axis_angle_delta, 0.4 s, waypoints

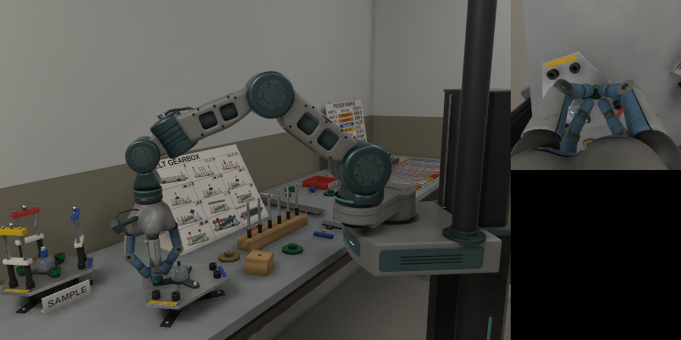R 638 191 94, 0 0 -100, 32 -95 0, 19, tips 0 -19 157, 18 0 158, 0 19 157, -18 0 158. Base. Camera 401 1010 492, 1 -98 -22, -100 0 -4

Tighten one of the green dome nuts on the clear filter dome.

position: 0.0 0.0 0.1; rotation: 0.00 0.00 1.00 54.8; gripper: 1.8; thumb: 0.0 0.0 0.0; index: 0.0 0.0 0.0; middle: 0.0 -0.1 0.0; ring: 0.0 0.0 -0.1
base: 0.0 0.0 -0.1
